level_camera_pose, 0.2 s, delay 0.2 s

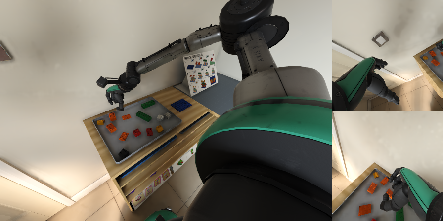R -212 370 423, -12 98 -15, -76 1 65, 23, tips 16 20 106, 17 73 107, 6 43 74, -10 40 66, -21 39 60. L -367 111 178, -1 100 0, 71 0 -71, 96, tips 15 12 123, 21 -106 124, 4 -106 125, -13 -107 122, -28 -104 102. Base. Head -45 37. Camera 521, 5 66 75, 100 -8 0
R447592356488598485424501565023t500500500i500500500m500500500r500500500l500500500 L408528294499600500571500429096t500500500i500500500m500500500r500500500l500500500 B500500500 E500500

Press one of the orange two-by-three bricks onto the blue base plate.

R437611354485597482423500564024
